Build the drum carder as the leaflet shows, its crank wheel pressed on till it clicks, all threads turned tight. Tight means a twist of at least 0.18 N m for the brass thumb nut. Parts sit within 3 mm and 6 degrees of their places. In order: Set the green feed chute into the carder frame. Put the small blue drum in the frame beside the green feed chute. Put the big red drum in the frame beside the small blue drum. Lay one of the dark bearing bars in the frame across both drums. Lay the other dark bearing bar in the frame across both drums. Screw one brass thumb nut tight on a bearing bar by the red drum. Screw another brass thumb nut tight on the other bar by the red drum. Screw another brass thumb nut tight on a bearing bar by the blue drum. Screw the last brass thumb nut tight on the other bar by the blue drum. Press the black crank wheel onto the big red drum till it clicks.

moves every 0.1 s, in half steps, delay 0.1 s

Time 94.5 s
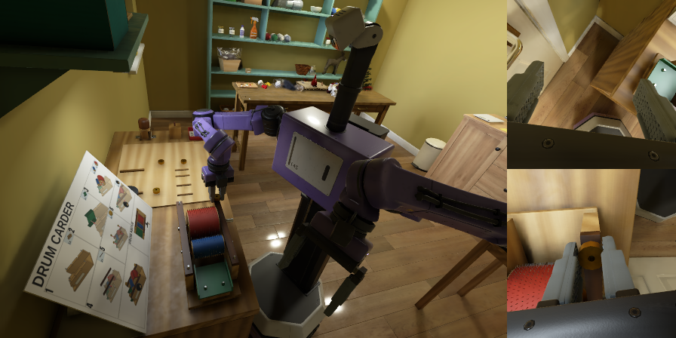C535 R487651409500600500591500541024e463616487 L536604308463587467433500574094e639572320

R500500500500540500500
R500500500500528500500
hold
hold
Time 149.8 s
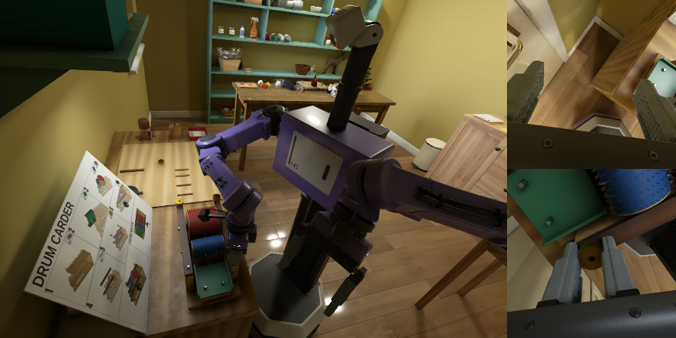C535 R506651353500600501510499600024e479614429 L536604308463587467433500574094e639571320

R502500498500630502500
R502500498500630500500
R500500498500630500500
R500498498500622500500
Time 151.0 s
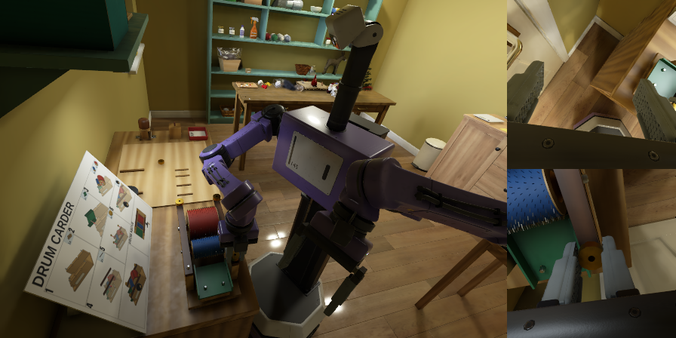C535 R506651353500600501595499532024e483622428 L536604308463587467433500574094e639571320

R500500498500372498500
R500500500500370498500
R500500500500372498500e488476506
R500498502498372498500
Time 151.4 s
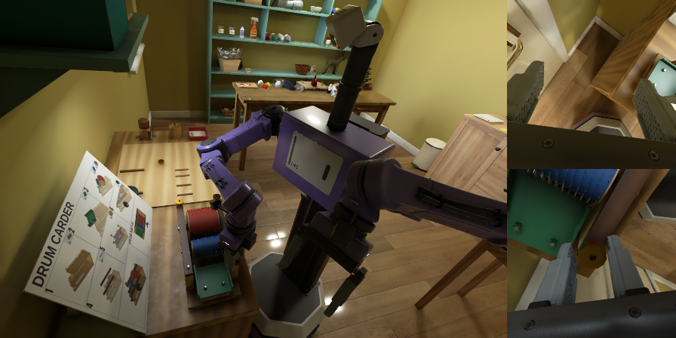C535 R506651352500600502545499589034e480617429 L536604308463587467433500574094e639571320

R500498502498372498500
R500498500500372498500
R500500500500374498500
R500500500500374500500
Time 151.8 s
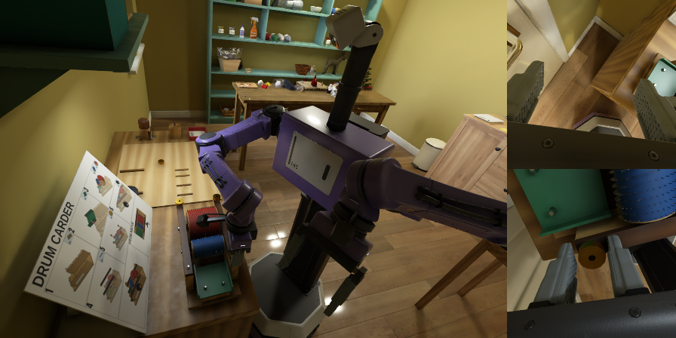C535 R506651352500600501469499595034e478612429 L536604308463587467433500574094e639571320

R500500502500374498500
R500500502500372498500
R500500500500372498500e496480504
R500500500498372498500
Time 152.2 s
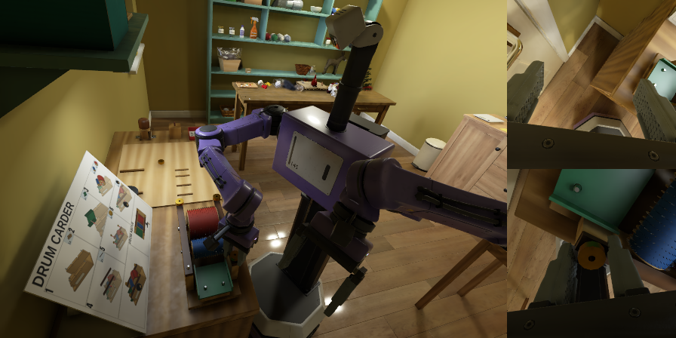C535 R506651352500600502411500545034e477606430 L536604308463587467433500574094e639571320

R500498500498374498500
R500500500500374498500
R500500500500374498500
R500500500500372498500
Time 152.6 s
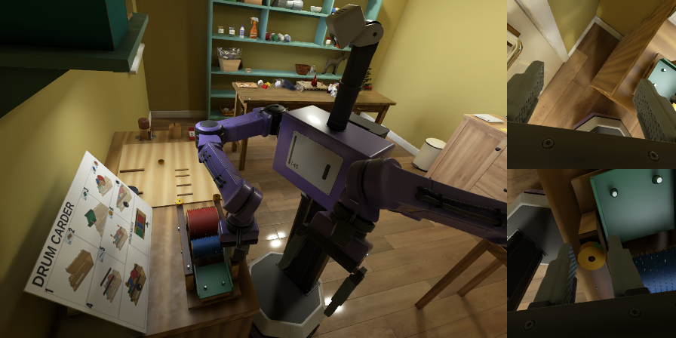C535 R506651352500600501405501469034e476602430 L536604308463587467433500574094e639571320

R500498500500372498500
R500498500500372498500
R500500500500372498500e500480504
R500500502500374498500
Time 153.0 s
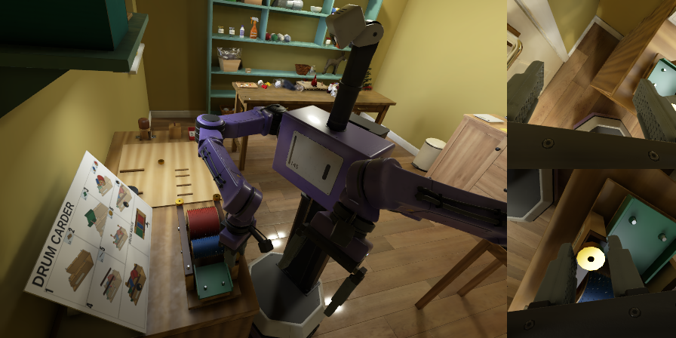C535 R506651352500600501455501411034e476596430 L536604308463587467433500574094e639571320

R500500502500380498500
R498498500498416500500
R500500500500464500486
R500500500500532500500
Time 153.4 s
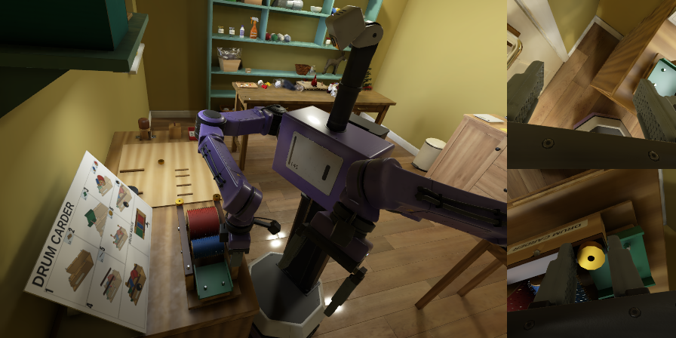C535 R506651352500600501517501401034e477593430 L536604308463587467433500574094e639571320

R500500500500584500500
R500500500500616502500e498526498
R500500500500626502493
R500500500500626502504
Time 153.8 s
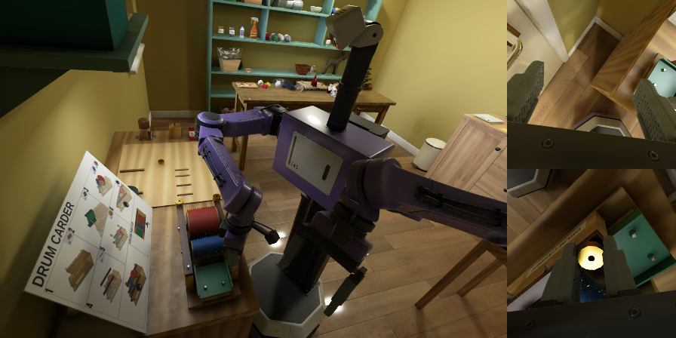C535 R506651352500600501469501405026e476595430 L536604308463587467433500574094e639571320

R500500500500626500500
R500500500500628502500
R500500500500628502500
R500500500500628502500
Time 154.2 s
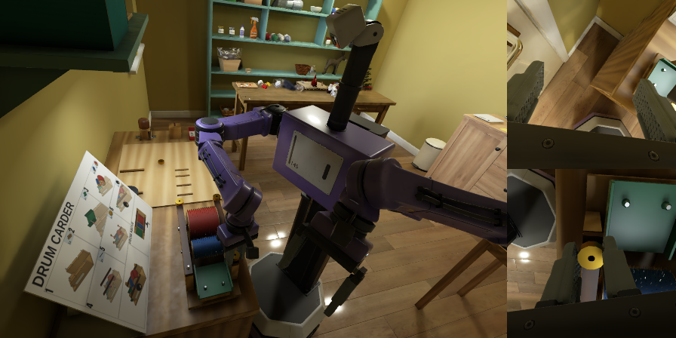C535 R506651352500600501411501455026e476599430 L536604308463587467433500574094e639571320

R500500500500628502500e502534500
R500500500500628502500
R500500500500628502500
R500500500500628502500
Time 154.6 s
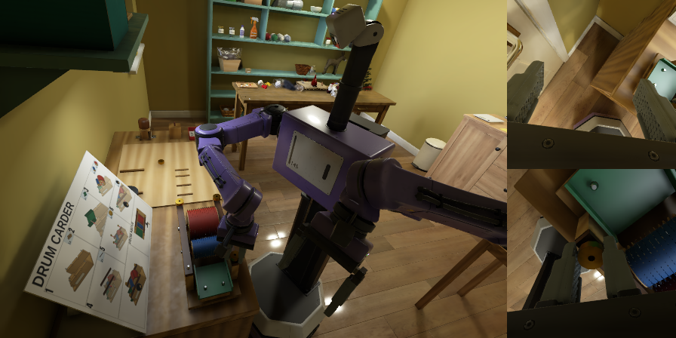C535 R506651352500600501405500531026e477604430 L536604308463587467433500574094e639571320

R500500500500628502500
R500500500500626502500
R500500500500626502500
R500500500500626502500
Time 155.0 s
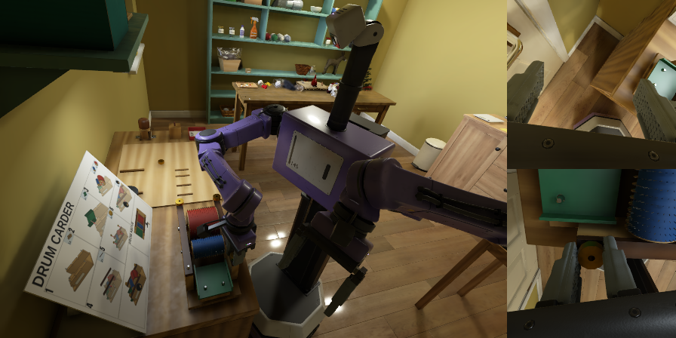C535 R506651352500600501454499589026e477609430 L536604308463587467433500574094e639571320

R500500500500628502500
R500500500500628502500
R500500500500628502500e514536494
R500500500500628500500
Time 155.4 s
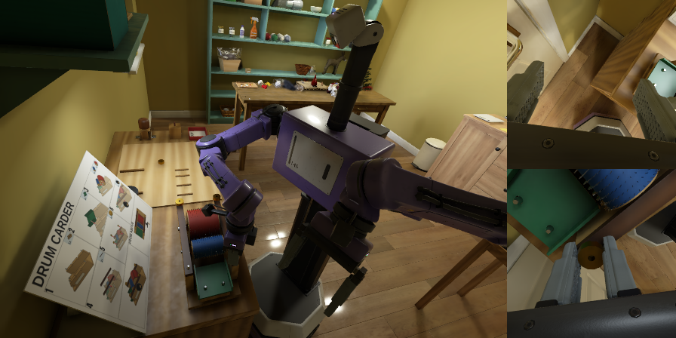C535 R506651352500600501531499595026e479614429 L536604308463587467433500574094e639571320

R500500500500628500500
R500500500500628500500
R500500500500620500500
R500500500500584500500
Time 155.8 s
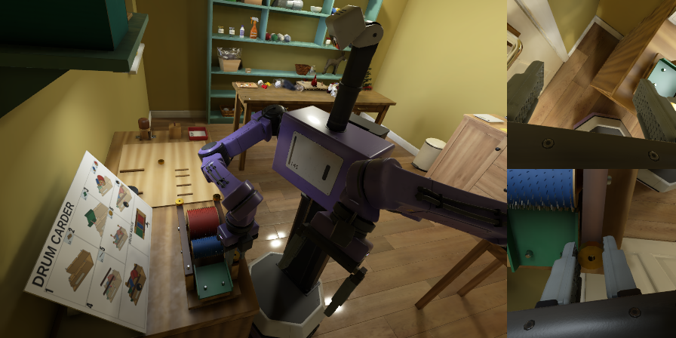C535 R506651352500600501589499545026e481620428 L536604308463587467433500574094e639571320

R500500500500534500510
R500500500500468500508
R500500500500416500500
R500500500500386498500
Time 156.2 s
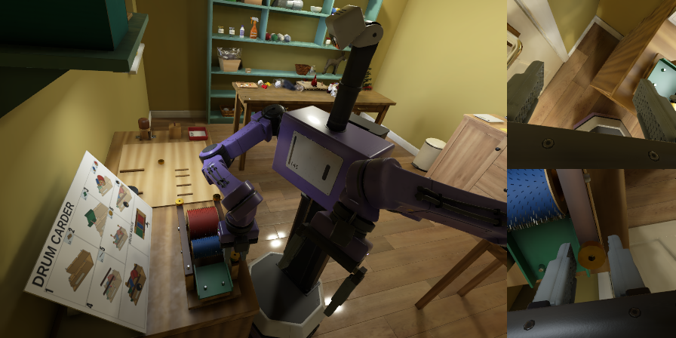C535 R506651352500600501594500533034e482622428 L536604308463587467433500574094e639571320

R500500500500376498500
R500500500500372498500
R500498500500372498500
R500498500500372498500
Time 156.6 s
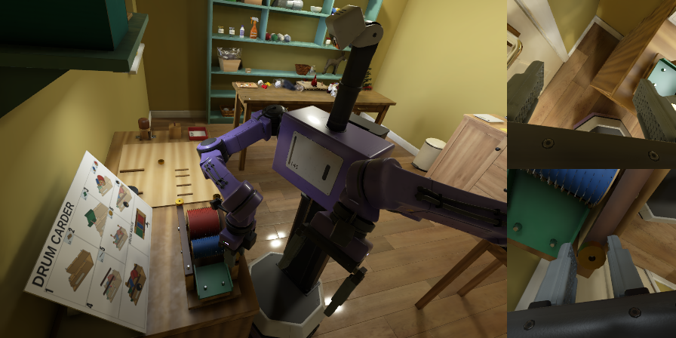C535 R506651352500600501545499589034e480617429 L536604308463587467433500574094e639571320

R502500500498374498500
R500500500498374498500e490476506
R500500502500374498500
R498498502500372498500
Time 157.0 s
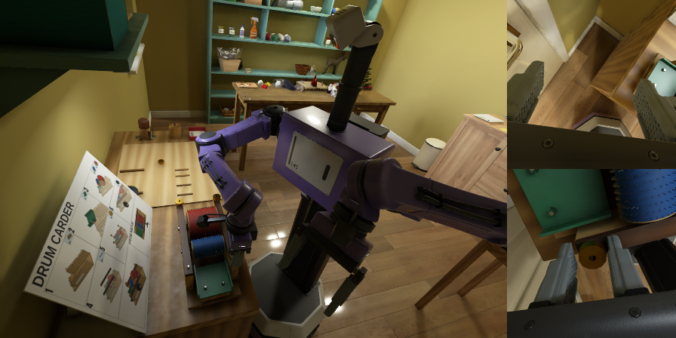C535 R506651352500600501469499595034e478611429 L536604308463587467433500574094e639571320

R500500500500372498500
R500500500500372498500
R500500500500374500500
R500498500498374498500e496476502
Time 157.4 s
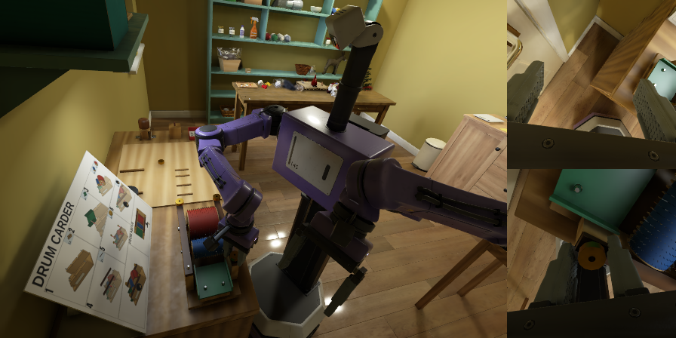C535 R506651352500600501411500545034e477606430 L536604308463587467433500574094e639571320

R500498500498372498500
R500500500500372498500
R500500502500372498500
R500500500500374498500
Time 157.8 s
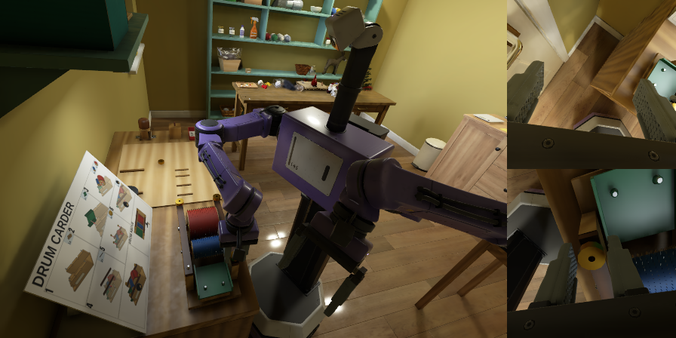C535 R506651352500600501405500469034e476601430 L536604308463587467433500574094e639572320

R500498500500374498500e500478502
R500500500500374498500
R500500500500372498500
R500500500500372498500
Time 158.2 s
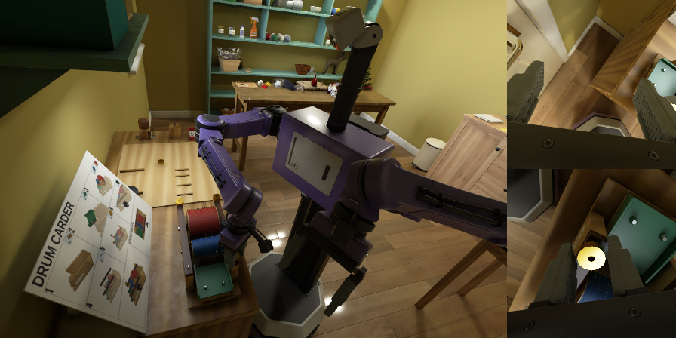C535 R506651352500600501454501411034e476596430 L536604308463587467433500574094e639572320

R500498500500380498500
R500498500500416500500
R500500502500458500500
hold
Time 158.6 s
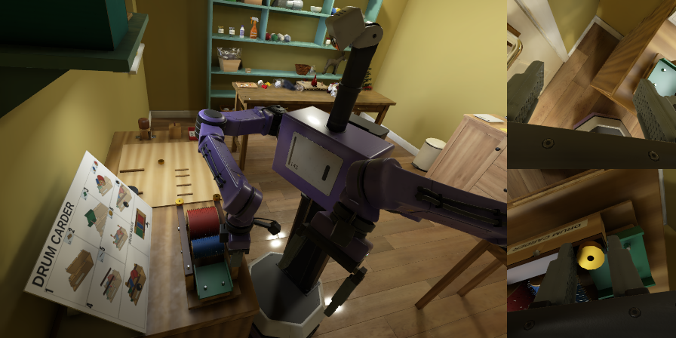C535 R506651352500600501517501401034e477593430 L536604308463587467433500574094e639572320

hold
R500500500
R500500500500508500486
R500500500500546500500e496516502
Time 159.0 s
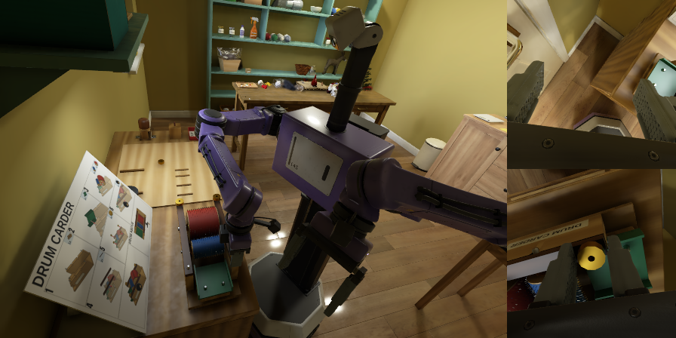C535 R506651352500600501519501402032e477592430 L536604308463587467433500574094e639572320

R500500500500588500500
R500500500500620502500
R500500500500630502493
R500500500500632502504
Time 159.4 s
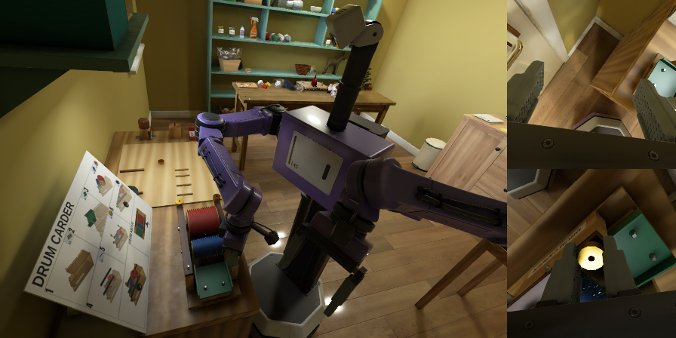C535 R506651352500600501467501406026e476595430 L536604308463587467433500574094e639571320

R500500500500632502500
R500500500500632502500e498530500
R500500500500634502500
R500500500500634502500
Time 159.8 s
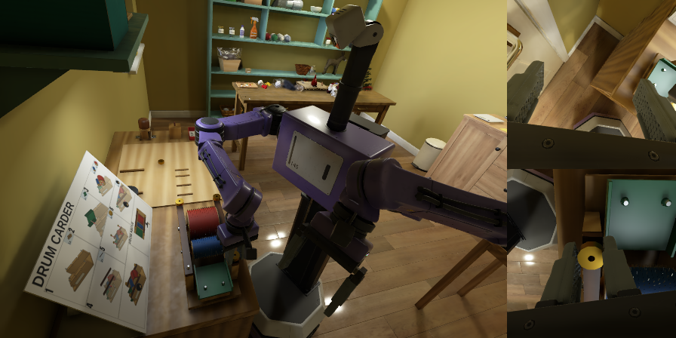C535 R506651352500600501409501459026e476599430 L536604308463587467433500574094e639571320

R500500500500634502500
R500500500500632502500
R500500500500632502500
R500500500500632502500e506534496
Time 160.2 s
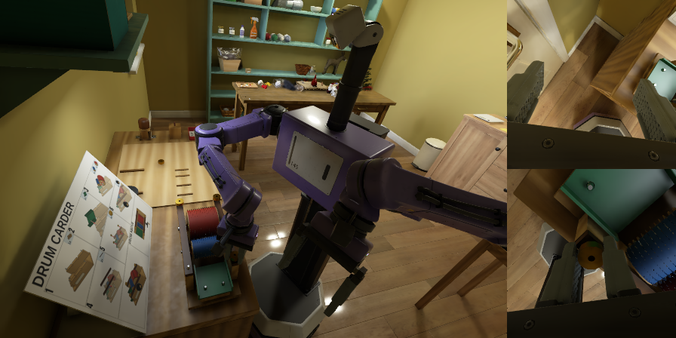C535 R506651352501600501408500539026e476604430 L536604308463587467433500574094e639571320

R500500500500634502500
R500500500500634502500
R500500500500632502500
R500500500500632502500
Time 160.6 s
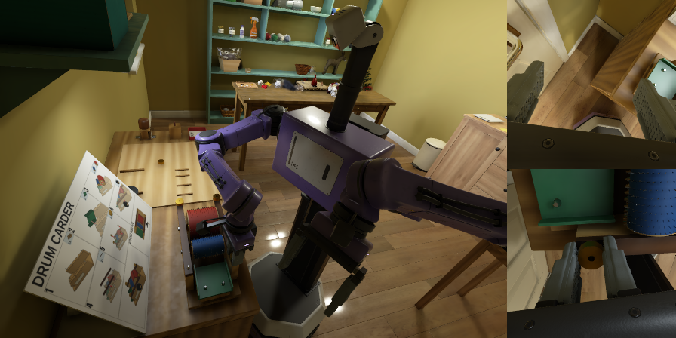C535 R506651352500600501466499594026e477610430 L536604308463587467433500574094e639571320

R500500500500632502500
R500500500500634502500
R500500500500626500500
R500500500500588500500
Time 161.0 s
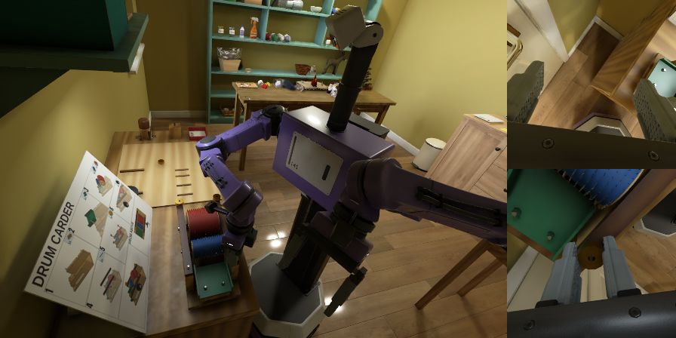C535 R506651352500600501545499589026e479615429 L536604308463587467433500574094e639571320

hold
hold
R500500500500502500500
hold
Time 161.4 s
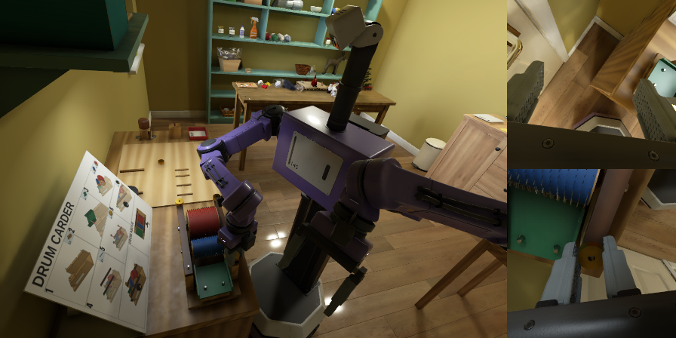C535 R506651352500600501568499573026e480618429 L536604308463587467433500574094e639571320

R500500500500502500490
R500500500500516500500
R500500500500530500500
R500500500500540500500
R500500500500544500500e510518496
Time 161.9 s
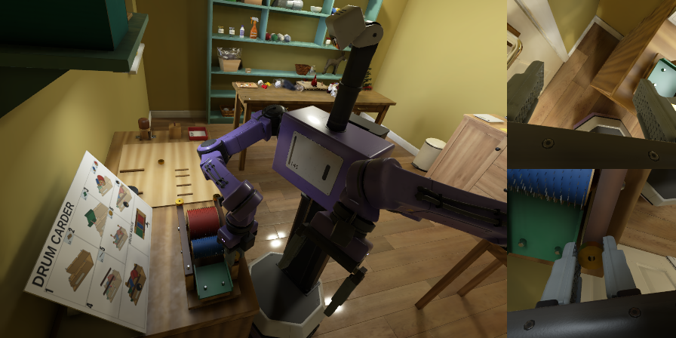C535 R506651352500600501574499567026e480618429 L536604308463587467433500574094e639571320

R500500500500544500500
R500500500500546500500
R500500500500544500500
R500500500500546500500
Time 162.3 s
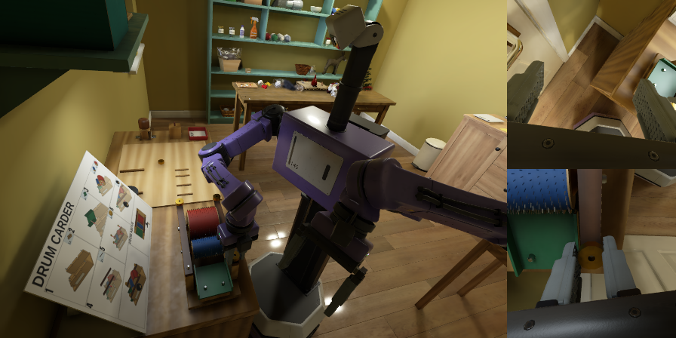C535 R506651352500600501589499545026e482621428 L536604308463587467433500574094e639571320

R500500500500544500500
R500500500500544500500
R500500500500544500500
R500500500500546500500
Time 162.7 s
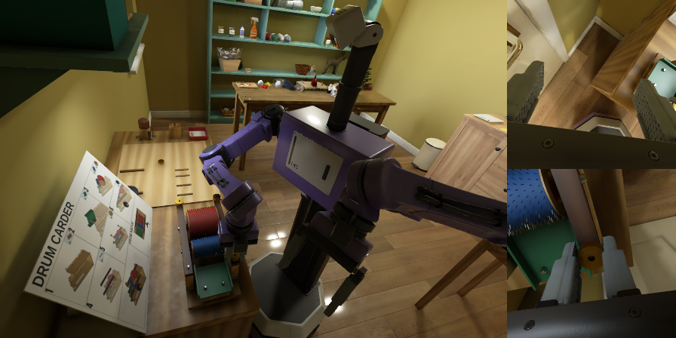C535 R506651352500600501598499519026e483623428 L536604308463587467433500574094e639571320

R500500500500546500500
R500500500500544500500
R500500500500534500500
R500500500500524500500
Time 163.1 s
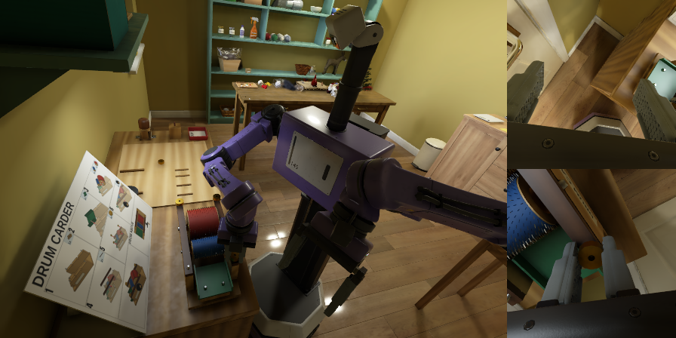C535 R506651352500600501600500491024e484625428 L536604308463587467433500574094e639571320

R500500500500518500500
R500500500500498500500
hold
hold
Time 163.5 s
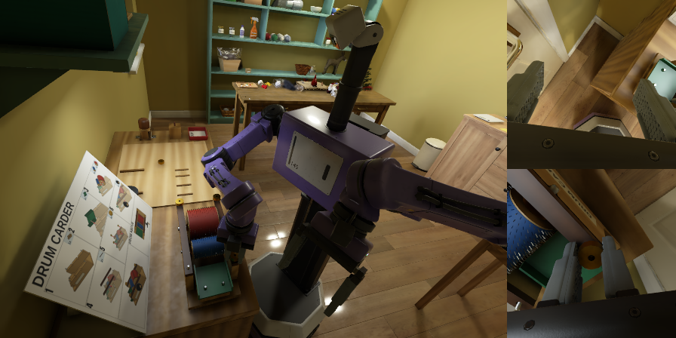C535 R506651352500600501598500480024e484625428 L536604308463587467433500574094e639571320

hold
hold
R500500500500512500500
R500500500500528500500
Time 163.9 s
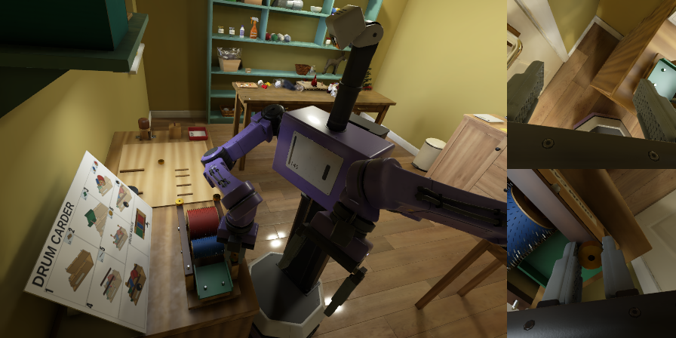C535 R506651352500600501599500483024e484625428 L536604308463587467433500574094e639571320

R500500500500540500500
R500500500500542500500
R500500500500530500500
hold
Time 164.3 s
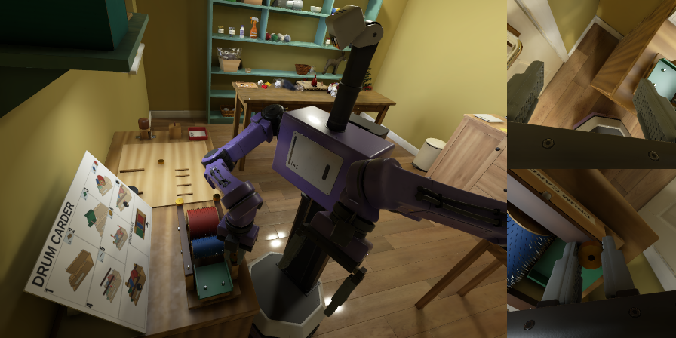C535 R506651352500600501593500463024e485626427 L536604308463587467433500574094e639571320

hold
hold
R500500502500504500512
hold
